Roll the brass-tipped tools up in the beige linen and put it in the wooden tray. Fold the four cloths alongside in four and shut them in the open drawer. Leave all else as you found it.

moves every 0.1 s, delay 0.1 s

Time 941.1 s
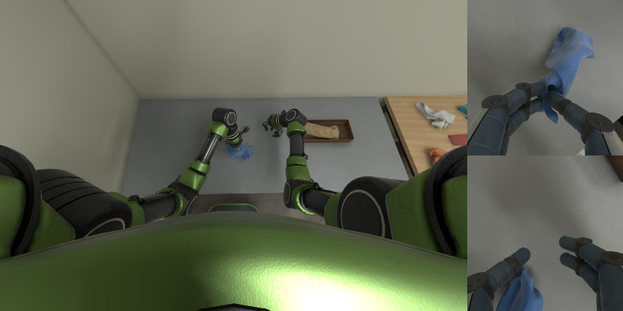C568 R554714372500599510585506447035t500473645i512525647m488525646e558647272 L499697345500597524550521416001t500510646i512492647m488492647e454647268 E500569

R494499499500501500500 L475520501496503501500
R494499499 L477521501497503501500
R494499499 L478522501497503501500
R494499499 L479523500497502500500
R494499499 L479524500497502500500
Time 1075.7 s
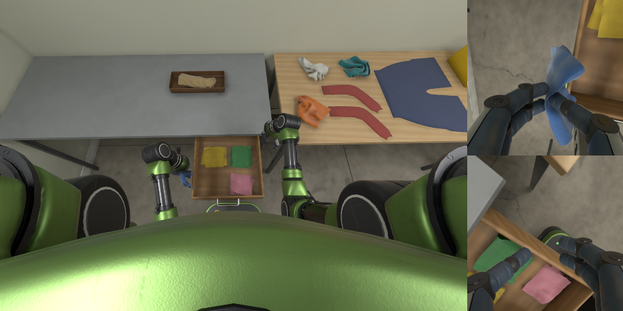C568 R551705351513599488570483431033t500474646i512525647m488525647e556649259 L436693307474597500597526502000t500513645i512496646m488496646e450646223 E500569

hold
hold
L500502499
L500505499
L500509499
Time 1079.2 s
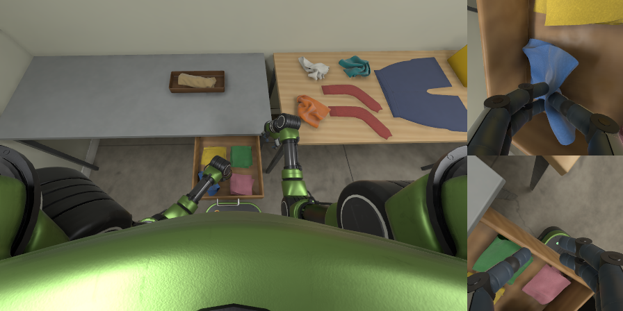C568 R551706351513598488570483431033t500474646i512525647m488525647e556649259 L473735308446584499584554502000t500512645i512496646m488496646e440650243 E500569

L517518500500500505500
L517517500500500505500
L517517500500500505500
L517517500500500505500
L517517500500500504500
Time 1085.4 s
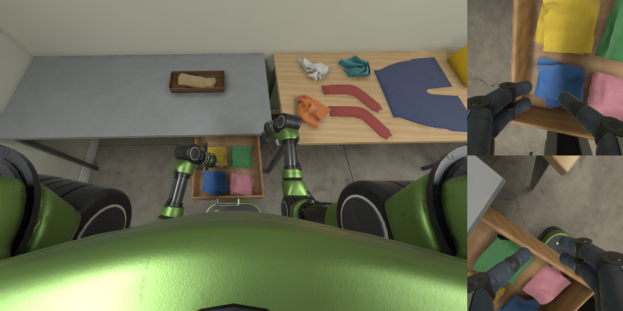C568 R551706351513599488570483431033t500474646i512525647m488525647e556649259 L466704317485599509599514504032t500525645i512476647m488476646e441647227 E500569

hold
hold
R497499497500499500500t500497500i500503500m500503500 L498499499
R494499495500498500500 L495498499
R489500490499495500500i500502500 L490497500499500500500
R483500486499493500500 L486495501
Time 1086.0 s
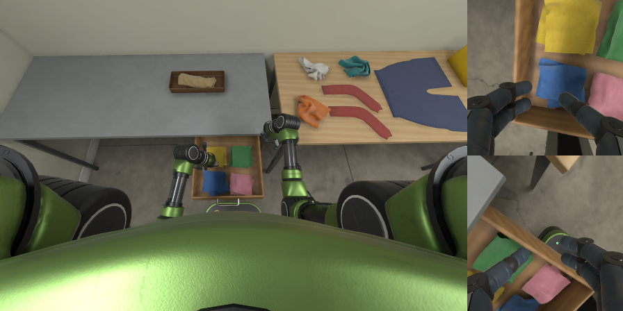C568 R550705350513598488571483432038t500472646i512527647m488527647e555649258 L465703317485599509599514504032t500525645i512476647m488476646e441647227 E500569

R478500482499491500500 L482494503498500501500
R474499479499490501500 L479493503
R472499478499489501500 L477493504498500502500
R471500477498488501500 L476493504498500502500
R470500477498488501500 L476493505498500502500
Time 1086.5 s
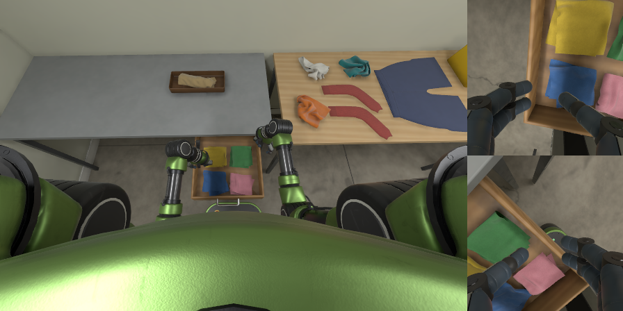C568 R540706342514598489580482443039t500471646i512527647m488528647e555650253 L457701319484599506599516503032t500525645i512476647m488476646e444648228 E500569

R470500477498488501500 L476493505498500502500
R470500477498488501500 L476493504498500502500
R470500477498488500500 L476493504498500502500
R470500477498488500500 L476494505498500502500
R470500477498488501500 L477494505497500502500
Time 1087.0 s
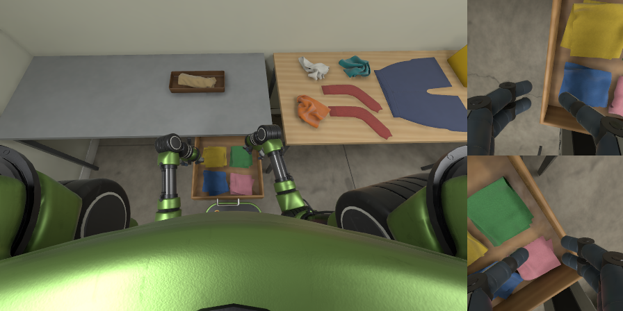C568 R526706332516598488590480460039t500471646i512527647m488528647e556650248 L446698321482598503598518503032t500525645i512476647m488476646e447649233 E500569

R470500478498488501500 L477495505
R470500478498487501500 L477495506498500502500
R470501478498488501500 L477496506498500502500
R470501478498488501500 L477496506
R470502479497489502500 L477496505499500502500
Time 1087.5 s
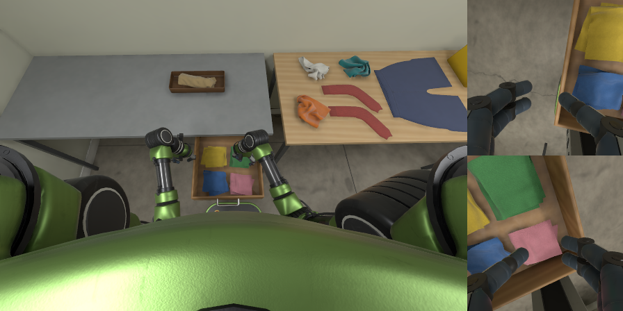C568 R514706323517598489595480477039t500471646i512527647m488528647e557650247 L436696324480598500598520502032t500525645i512476647m488476646e447649240 E500569

R470504480497489502500 L478496506
R470506480497490502500 L478496506500500502500
R470508481497491502500 L479497506500500502500
R470509481497491502500 L479497506
R470510482497491502500 L479497507500500502500
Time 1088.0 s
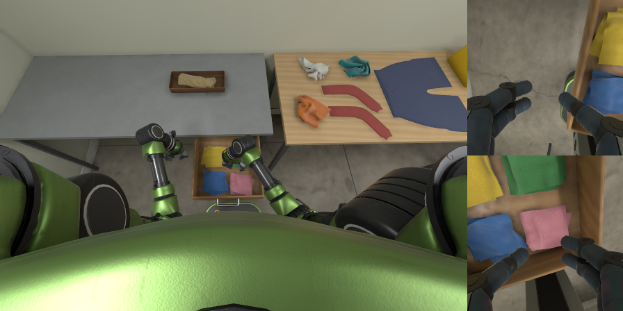C568 R501709315517598487598482492039t500471646i512527647m488528647e556650249 L427695327478597500597522502032t500525645i512476647m488476646e447650245 E500569

R470512482497491502500 L480497507500500502500
R471513482497491502500 L480497507500500502500
R472515482497491502500 L481497507500500502500
R472516482497490501500 L481497507500500502500
R474518482496490502500 L481497507500500502500
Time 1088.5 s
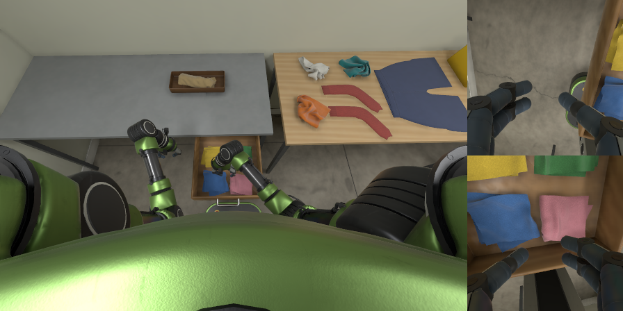C568 R490714309517597486598483505039t500471646i512527647m488528647e554650252 L419694330476597500597524502032t500525645i512476647m488476646e445650249 E500569

R475519482496490502500 L481498507500500502500
R478522482496490502500 L482498507500500502500
R480524481496490502500 L483499507500500502500
R484526482497492502500 L485499506500500502500
R487529483498495501500 L487499505500500503500
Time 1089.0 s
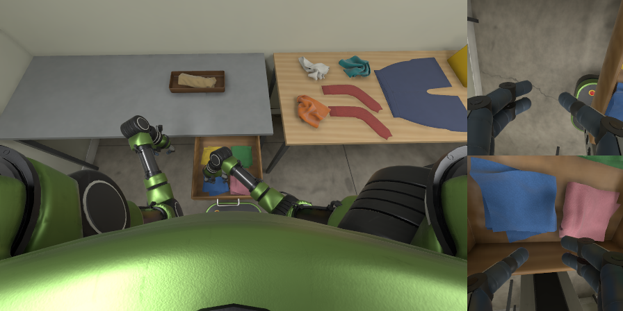C568 R480723302518597483597486520039t500471646i512527647m488528647e549649256 L412694333473596499596527502032t500525645i512476647m488476646e443650254 E500569

R490531485498497501500 L489499504
R492532486498498501500 L491499503500500502500
R494531488498498501500 L493499503500500502500
R496527491 L495499503
R498521493499499501500 L497499502
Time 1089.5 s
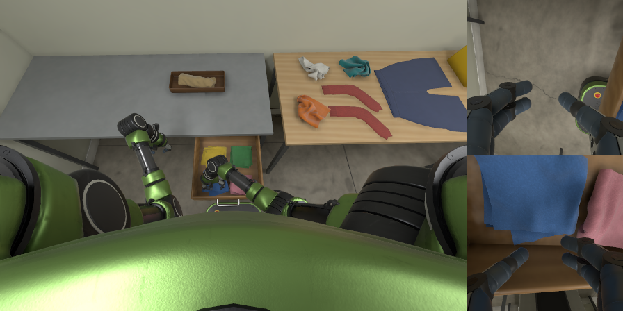C568 R475736296518596480596487525039t500471646i512527647m488528647e544649259 L407694335470595499595530502032t500525645i512476647m488476646e442650257 E500569

R500514494 L498499501500500501500
R500507497
hold
hold
R501500499
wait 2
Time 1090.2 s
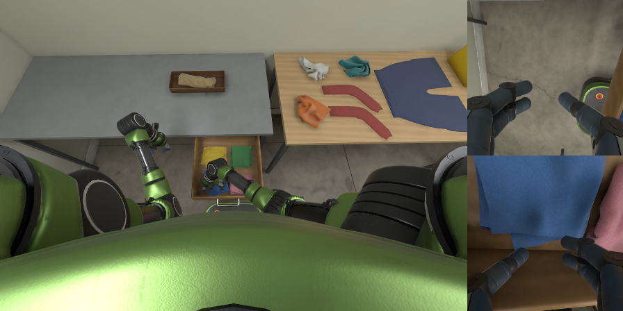C568 R475741294517596480596488526039t500471646i512527647m488528647e542648260 L406694336469595499595531502032t500525645i512476647m488476646e441649258 E500569

hold
R501497500 L502500498t500504500i500496500m500496500
R501493501501500500500 L503500497t500507500i500493500m500493500
R502487504 L505501495
R503480506502501500500 L508501494
R504474508502501500500 L510502492499501500500
R506471509503501500500 L513502491
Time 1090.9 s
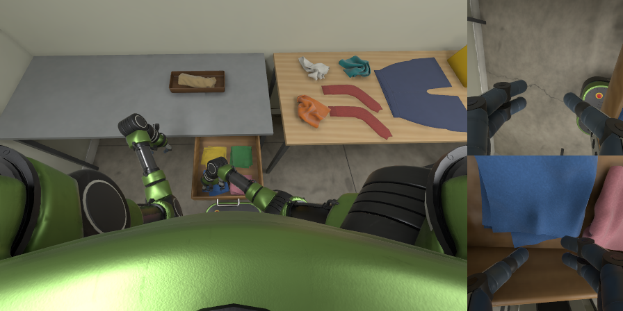C568 R476737296517597481596488525039t500471646i512527647m488528647e545649258 L408694334469595499595531502046t500532645i512469647m488469647e443650256 E500569

R508469510503501500500 L515504490499501499500
R510469510503501499500 L517505488499501499500
R513470509504502499500 L520506486498501499500
R515472507504502499500 L523507484498502499500
R519475505504503499500 L527508483497503498500
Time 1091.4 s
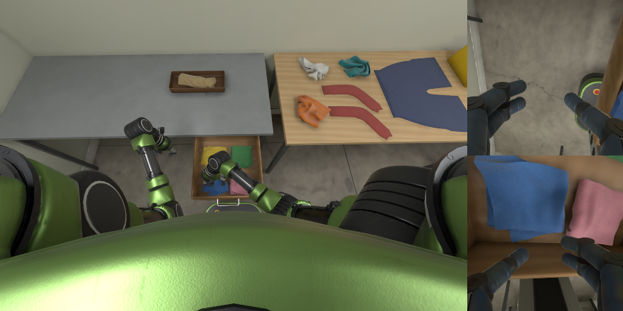C568 R479725300517597485596487523039t500471646i512527647m488528647e548649256 L413696331470595498595530500046t500532645i512469647m488469647e444650252 E500569

R522479502504503499500 L529508483497504497500
R525482502504503499500 L530508483496504497500
R527484501504503499500 L530507484497504497500
R529486501504503499500 L530507484497504497500
R530487501504503498500 L530508484497504497500
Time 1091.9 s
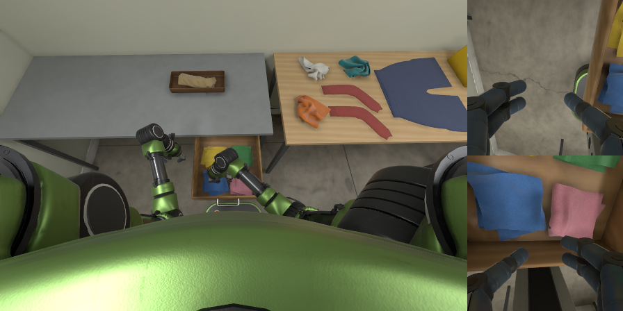C568 R487716302517598490597485518039t500471646i512527647m488528647e555650250 L425700324473596495596527493046t500532645i512469647m488469647e446650245 E500569

R532489501504503498500 L530508484497503497500
R532490500504502499500 L530508484497503497500
R533491500504502499500 L530509484497503497500
R533491500504502499500 L530509483497504497500
R534492500504503498500 L529510483497504498500
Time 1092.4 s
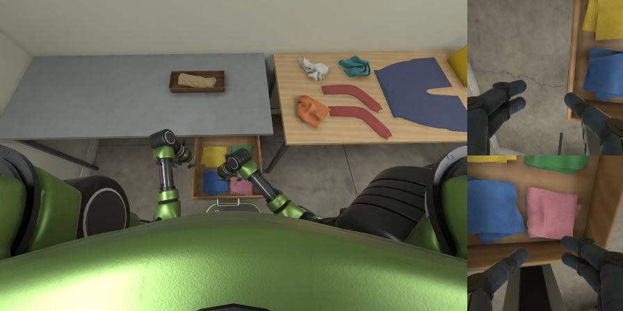C568 R500712303518598495598482514039t500471646i512527647m488528647e562649241 L437703318476597492597523488046t500532645i512469647m488469647e447649239 E500569

R534493500504503498500 L529511483497504497500
R534494500504503499500 L528511483497504497500
R535495500504503499500 L527512482497503497500
R535497500504503499500 L526514481496504497500
R534498500504503498500 L524515481496504497500
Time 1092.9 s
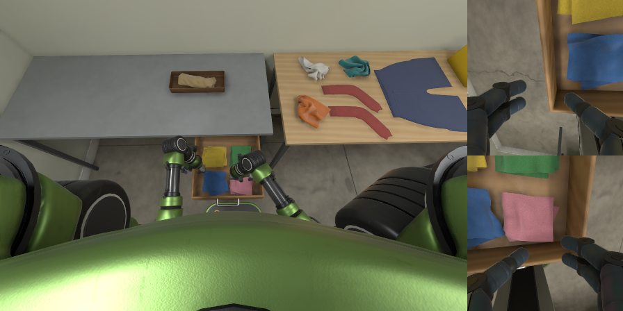C568 R515709303519598499598481508039t500471646i512527647m488528647e566648232 L449708311479597489596519481046t500532645i512469647m488469647e445649234 E500569

R533499500504502498500 L523517480496504497500
R532500500503502498500 L522518480495504498500
R531500499503501498500 L520519480495504498500
R530499500503501498500 L518521480495504498500
R528500500503501498500 L516523481495504498500
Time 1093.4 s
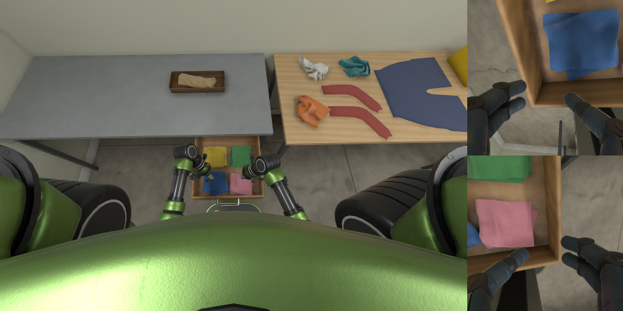C568 R529709304521598503598479504039t500471646i512527647m488528647e566646223 L459715303481597483596514474046t500532645i512469647m488469647e443648232 E500569

R526499500504502498500 L514525482495504498500
R521500500 L510528485496503499500
R517500499 L506531489497502499500
R512500500501501499500 L502533491
R509500500 L500533494499501499500
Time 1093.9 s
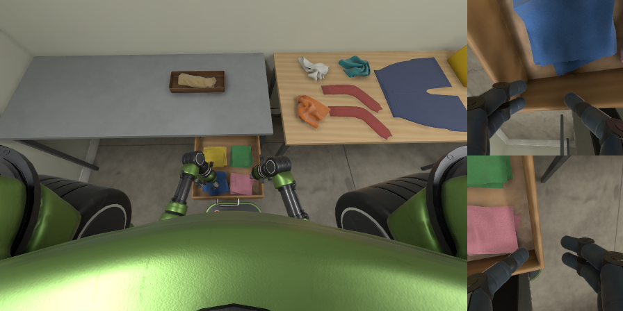C568 R539709304523597507597477501039t500471646i512527647m488528647e563644217 L464726296481596478594511469046t500532645i512469647m488469647e442648232 E500569

L499531495
R503500499 L498528497
R502499499 L498521498
L498514499
L499507499
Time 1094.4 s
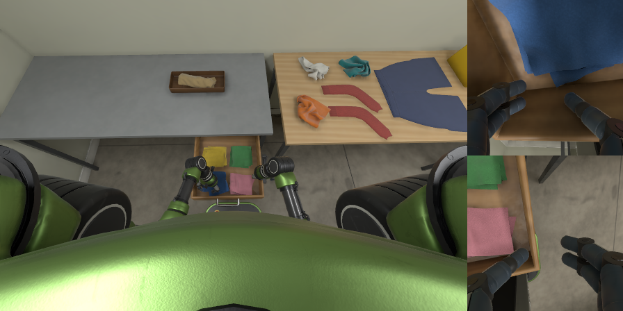C568 R541709304524597507597476501039t500471646i512527647m488528647e562644216 L464740294482596477594510468046t500532645i512469647m488469647e442649236 E500569

hold
hold
hold
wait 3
R500501500
hold
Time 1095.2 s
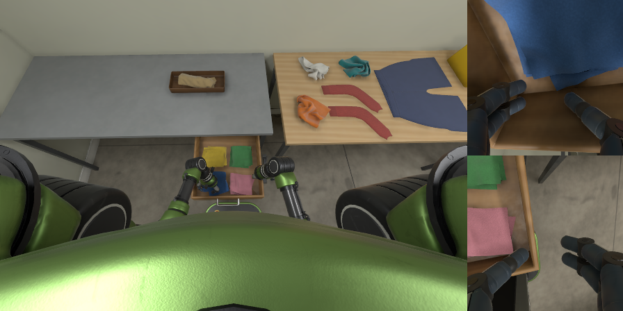C568 R542709304524597507597476501039t500471646i512527647m488528647e562644216 L464741294482596477594510468046t500532645i512469647m488469647e442649236 E500569

hold
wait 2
L500501500
L500502499
L500504499
L499505499
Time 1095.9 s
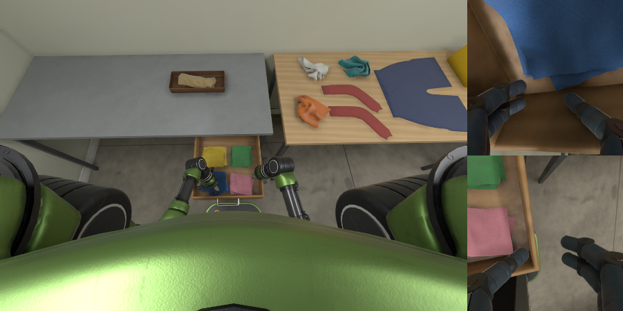C568 R542709304524597507597476501039t500471646i512527647m488528647e562644216 L464742294482596477594510468046t500532645i512469647m488469647e442649236 E500569

L499506499
L499507498
L499507498
L499507498
L499507499500500501500
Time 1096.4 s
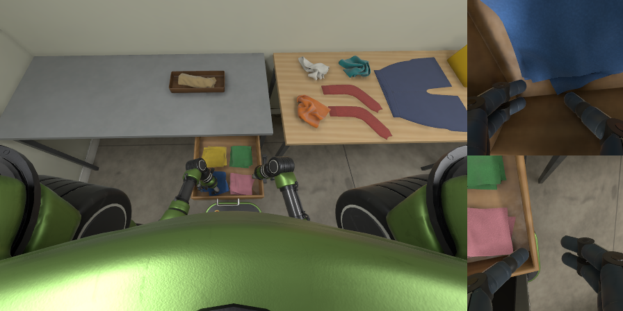C568 R542709304524597507597476501039t500471646i512527647m488528647e562644216 L463744293482596477594510468046t500532645i512469647m488469647e443649237 E500569

L499507498
L500507499
L500507499
L499507499501500500500
L499507498
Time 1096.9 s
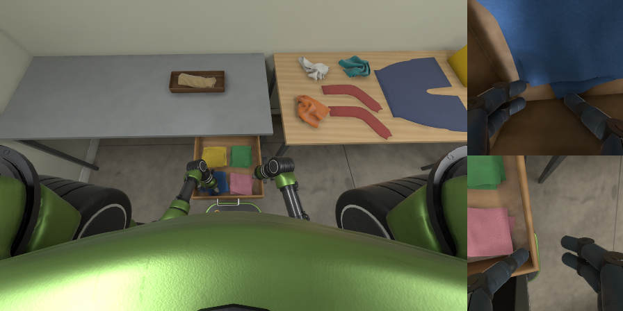C568 R542709304524597507597476501039t500471646i512527647m488528647e562644216 L463748293481595477594511468046t500532645i512469647m488469647e443649238 E500569

L499507498
L499507498
L499505499
L500504499
L500502499500500501500
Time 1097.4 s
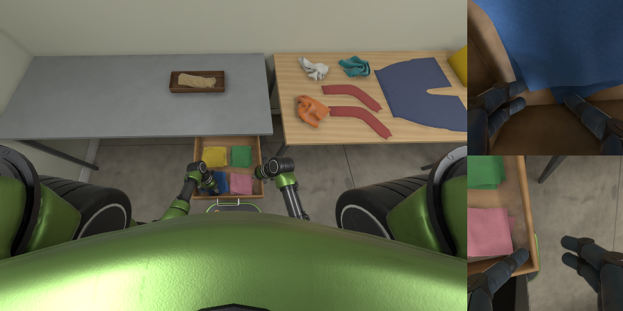C568 R542709304524597507597476501039t500471646i512527647m488528647e562644216 L463750292481596478594511468046t500532645i512469647m488469647e443649239 E500569

hold
hold
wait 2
L500501500
hold
L500502500
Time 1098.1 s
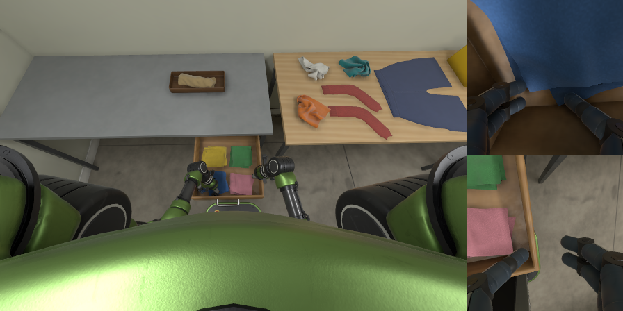C568 R542709304524597507597476501039t500471646i512527647m488528647e562644216 L463751292480595477594512468046t500532645i512469647m488469647e443649239 E500569

L500502499
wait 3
L499502500
Lt500501501
hold
hold
Lt500502501
L499502499500500500500
L499502499500500499500
hold
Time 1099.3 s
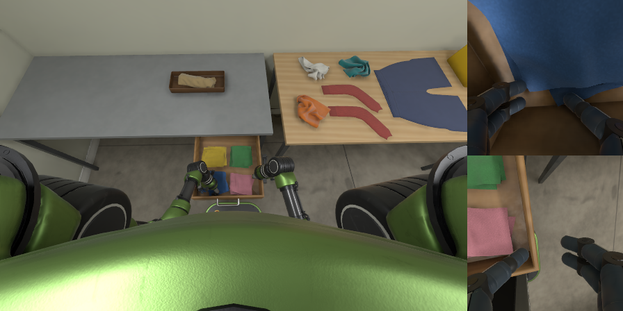C568 R541709304524597507597476501039t500471646i512527647m488528647e562644216 L463751292481596477594511468046t500532646i512469647m488469647e443649240 E500569

hold
hold
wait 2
Lt500496500i500506500m500505500
Lt500488500i500512500m500512500
Lt500488500i500513500m500512500
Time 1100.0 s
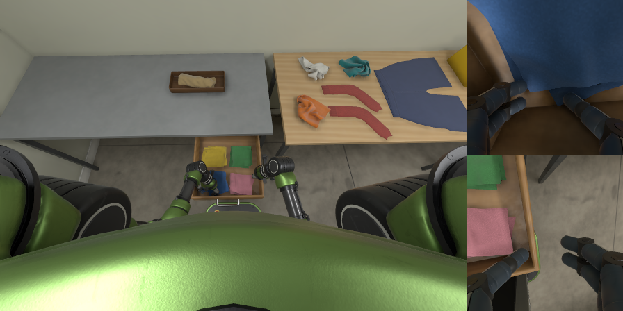C568 R541709304524597507597476501039t500471646i512527647m488528647e562644216 L463751292483596477594509468042t500530646i512472647m488471647e443649239 E500569

L500502500501500502500t500488500i500512500m500512500
L500502500501499503500t500492498i500507498m500506499
L500502499501500503500t500480491i500517493m500516494
L500502499501500503500t500470483i500526488m500524489
L500501499501500503500t500477487i500520491m500520491
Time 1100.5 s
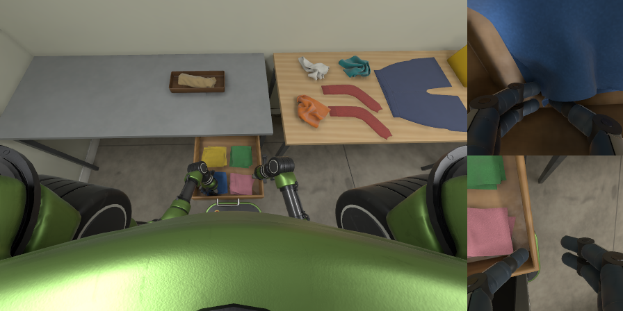C568 R542709304524597507597476501039t500471646i512527647m488528647e562644216 L463751292479595478594513468000t500504639i512493642m488494642e443649239 E500569

L500500499501500504500t500489495i500512496m500509497
L500501499501500505500t500494499i500509498m500503500
L501501499502500505500t500498500i500506499m500500501
Lt500500502i500504500m500499502
L500502499501500503500t500502502i500502500m500497502
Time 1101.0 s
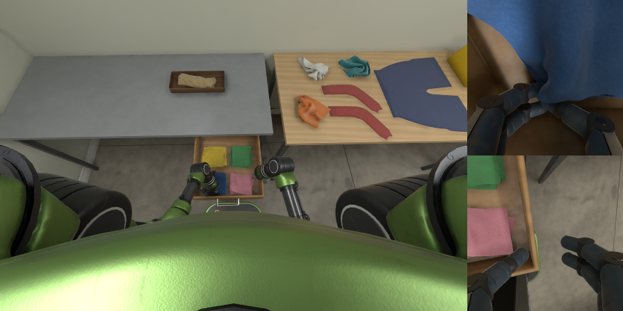C568 R542709304524597507597476501039t500471646i512527647m488528647e562644216 L463752292474594480593519468000t500504640i512493644m488496642e442649239 E500569

Lt500504503i500501501m500497502
Lm500497502
L500502500500500500500t500504502i500499501m500497501
Lt500503502m500497501
Lt500503502i500498502
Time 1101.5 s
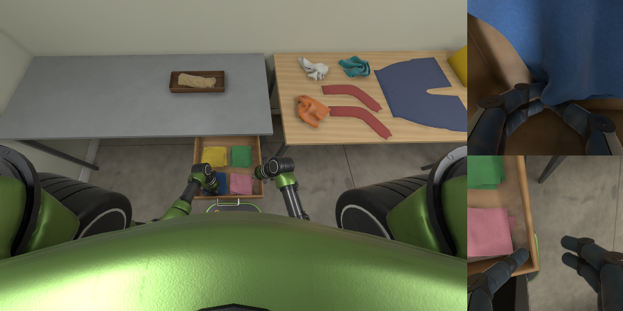C568 R542709304524597507597476501039t500471646i512527647m488528647e562644216 L463752292472594480593521469000t500507643i512493644m488491645e442649239 E500569

Lt500504502
L499502499m500499501
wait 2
L500500500
L499501499
L499500499
L499499499i500498501
L500497499
L500496499
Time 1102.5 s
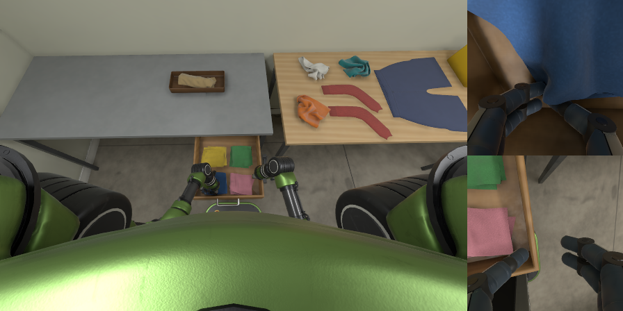C568 R542709304524597507597476501039t500471646i512527647m488528647e562644216 L463751292472594480593521469001t500509644i512492646m488490646e442649239 E500569

L500496500
L500497500
hold
hold
hold
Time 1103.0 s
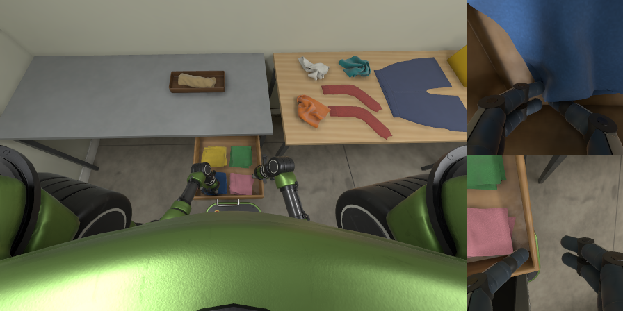C568 R542709304524597507597476501039t500471646i512527647m488528647e562644216 L463750292472594480593521469004t500511645i512491646m488490646e442649238 E500569

L500498499t500501500i500499500m500499500
L500496498t500505500i500495500m500495500
L501493497t500509501i500491500m500492500
L501490497t500509500i500490500m500491500
L501486497t500506500m500494500
L500484498
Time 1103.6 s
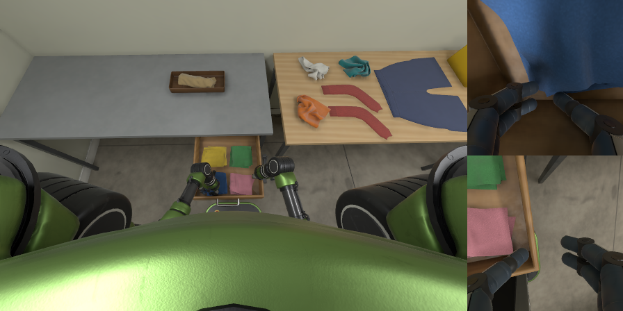C568 R542709304524597507597476501039t500471646i512527647m488528647e562644216 L463747292472594480593521469021t500520645i512482646m488482646e441649236 E500569

L499482499
L499481500
L499481500501500500500
L500482500
L500482501501499499500
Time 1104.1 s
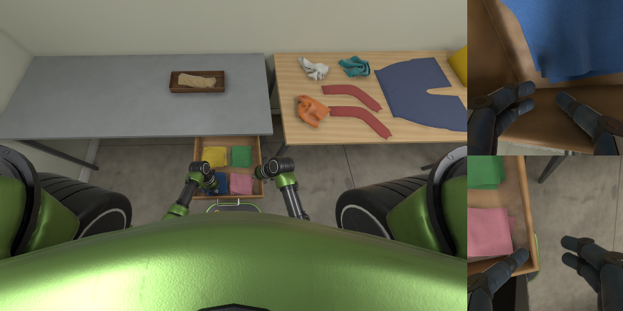C568 R542709304524597507597476501039t500471646i512527647m488528647e562644216 L463739291472594481593521469024t500521645i512480646m488480646e440648232 E500569

L500482502502499498500
L499482503502498498500
L499482503502498498500
L499482505502498498500
L500482505502499498500
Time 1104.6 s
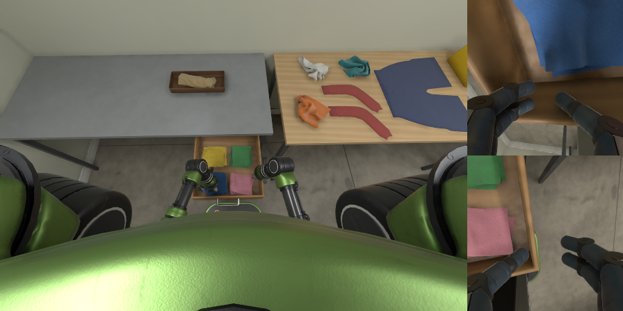C568 R542709304524597507597476501039t500471646i512527647m488528647e562644216 L463732293476595483594519472024t500521645i512480646m488480646e440647228 E500569

L500482505502499498500
L500482506503498498500
L499483507504497498500
L499484507504496498500
L500484508504496499500
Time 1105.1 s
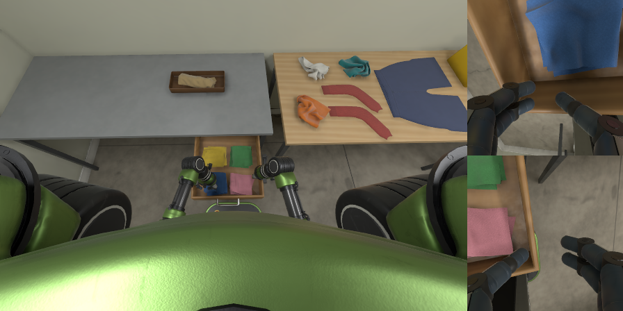C568 R542709304524597507597476501039t500471646i512527647m488528647e562644216 L463725295479597486595517475024t500521645i512480646m488480646e440647226 E500569

L500484509504496499500
L500485510504496499500
L500485510504496499500
L501486511504496498500
L501486512505496498500
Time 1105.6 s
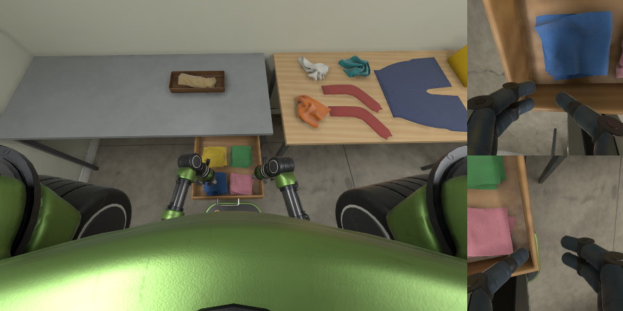C568 R542709304524597507597476501039t500471646i512527647m488528647e562644216 L463719300481598491597517481024t500521645i512480646m488480646e440646225 E500569

L501487512505496499500
L501487513504496499500
L501488513504496499500
L501488514504496498500
L501489514504496499500
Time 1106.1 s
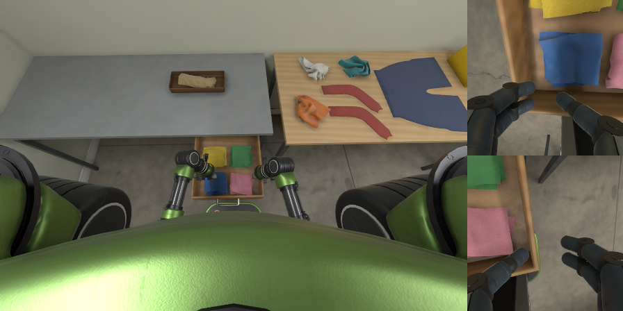C568 R542709304524597507597476501039t500471646i512527647m488528647e562644216 L463713306484599496598515489024t500521645i512480646m488480646e441647225 E500569

L501489514504496499500
L501490514504496499500
L501492512503497499500
L501494509502498499500
L500496506
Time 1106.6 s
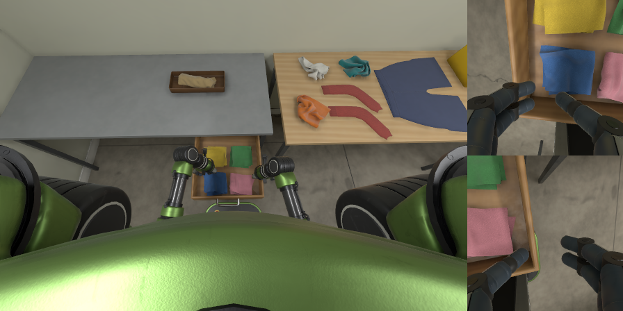C568 R542709304524597507597476501039t500471646i512527647m488528647e562644216 L464709311486599500599514494024t500521645i512480646m488480646e442647227 E500569

L500498503501499500500
hold
hold
hold
R499500497501498500500t500506500i500495500m500494500 L498499500
R498500495502497500500 L496498500
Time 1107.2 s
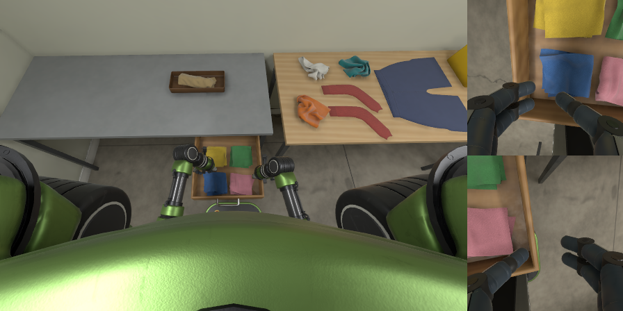C568 R542709304524597507597476501039t500471646i512527647m488527647e562644216 L464709312486599501599514495024t500521645i512480646m488480646e442647228 E500569

R497500491503494500500i500495500m500494500 L492495501500499501500
R496501487504490500500t500506500i500495500m500494500 L489493501
R494502483505487500500t500506500i500495500m500494500 L485492502500498502500
R494503479506485500500t500506500i500495500m500494500 L482491503
R493504479507484500500t500506500i500495500m500494500 L481491503500498502500
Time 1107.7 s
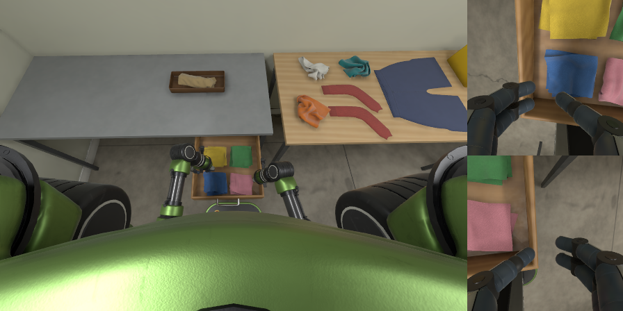C568 R540709300523596513597476509022t500480646i512520647m488519647e565641211 L460707313485599500599515497024t500521645i512480646m488480646e443647227 E500569

R493504479507484501500t500506500i500495500m500494500 L481491503501498502500
R493505479507484501500t500506500i500495500m500494500 L482491502500498503500
R493506480506484501500t500506500i500495500m500494500 L482492502500498503500
R493507480506483500500t500506500i500495500m500494500 L482493501500498503500
R492507481506483500500t500506500i500495500m500494499 L482493501500498502500
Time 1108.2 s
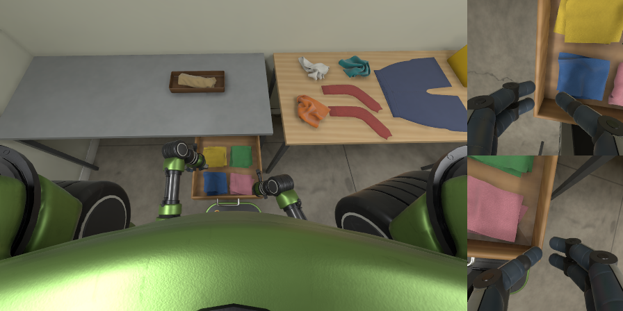C568 R537711292517594529592474531004t500490646i512512647m488510647e575635202 L452703314482598500598518500024t500521645i512480646m488480646e445647228 E500569

R492507482506483499500i500495500m500495499 L483494501500498502500
R492507482506484499500i500495500 L483495500500498502500
R491507483506484497500t500502499i500499499 L484496500500499502500
R491508482505484496500t500505498i500497499m500496499 L484497499500500502500
R490508482505483495500t500507497i500496498m500494498 L485497499500500502500
